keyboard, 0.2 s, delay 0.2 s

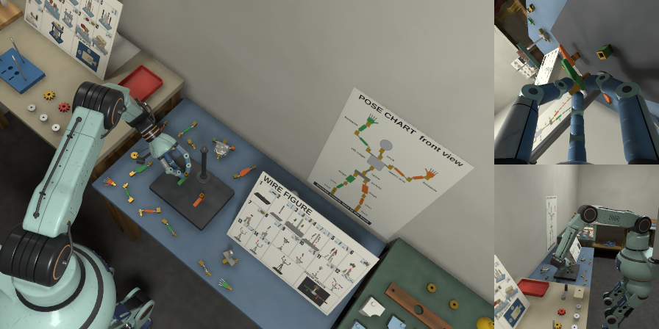R -81 1432 670, 64 53 -56, 40 39 83, 16, tips 0 -13 147, 18 10 146, -11 8 147. Base. Camera 2192, 8 89 44, 100 -9 0

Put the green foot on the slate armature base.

> a6 f4 s1 k1 x15
